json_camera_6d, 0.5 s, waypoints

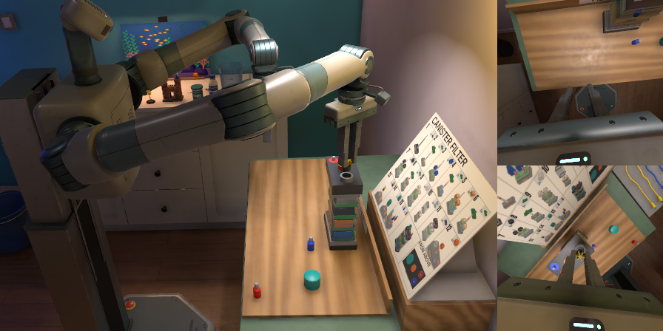R 253 -15 1193, 5 85 52, -84 32 -44, 21. L 56 -96 1439, 5 85 52, 1 52 -85, 37. Base. Camera 1720, -5 -85 -52
{"right": {"position": [0.253, -0.015, 1.193], "rotation": [0.543, 0.415, -0.730, -0.838, 0.322, -0.440], "gripper": 0.021}, "left": {"position": [0.056, -0.096, 1.439], "rotation": [0.998, -0.053, -0.019, 0.011, 0.519, -0.855], "gripper": 0.037}, "base": [0.000, 0.000, 0.000]}

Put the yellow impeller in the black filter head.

{"right": {"position": [0.254, 0.003, 1.203], "rotation": [0.535, 0.418, -0.734, -0.843, 0.318, -0.434], "gripper": 0.018}, "left": {"position": [0.057, -0.096, 1.439], "rotation": [0.998, -0.053, -0.019, 0.011, 0.520, -0.854], "gripper": 0.037}, "base": [0.000, 0.000, 0.000]}
